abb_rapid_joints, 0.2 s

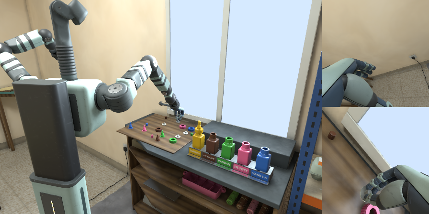R joints 117 7 -14 84 0 3 15, 613 -360 56, 0 0 -100, 91 -42 0, 5, tips 12 30 105, 20 47 106, 6 47 105, -9 34 51. L joints 170 53 47 109 81 -17 -35, 442 331 393, 0 0 -100, -99 -17 0, 81, tips 13 10 103, 18 -89 104, 3 -89 105, -11 -90 102. Torso joints 703. Base. Camera -691 -614 593, 91 26 -32, 27 -96 -2
T_ROB_R: MoveAbsJ [116.8,7.2,-13.6,83.8,0.0,3.0,15.0], vmax, fine, tool0;
T_ROB_R: g_MoveTo 4.8;
T_ROB_R: Set_thumb [12.1,29.5,104.9];
T_ROB_R: Set_index [20.5,47.0,106.1];
T_ROB_R: Set_middle [5.6,46.8,105.4];
T_ROB_R: Set_ring [-8.7,34.4,51.5];
T_ROB_L: MoveAbsJ [170.0,53.5,47.4,109.3,81.2,-16.8,-34.9], vmax, fine, tool0;
T_ROB_L: g_MoveTo 80.6;
T_ROB_L: Set_thumb [12.6,10.3,103.3];
T_ROB_L: Set_index [17.7,-89.0,104.3];
T_ROB_L: Set_middle [3.4,-89.5,105.3];
T_ROB_L: Set_ring [-10.6,-90.1,102.1];
Set_torso [702.6];
Set_base [0.0,0.0,0.0];

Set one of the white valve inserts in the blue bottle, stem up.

T_ROB_R: MoveAbsJ [123.1,9.8,-16.8,89.9,-1.2,3.2,13.0], vmax, fine, tool0;
T_ROB_R: g_MoveTo 0.1;
T_ROB_R: Set_thumb [12.6,36.4,103.3];
T_ROB_R: Set_index [19.5,42.5,105.2];
T_ROB_R: Set_middle [5.4,44.5,104.5];
T_ROB_R: Set_ring [-8.6,34.7,51.4];
T_ROB_L: MoveAbsJ [170.0,53.4,47.4,109.3,81.2,-16.9,-34.8], vmax, fine, tool0;
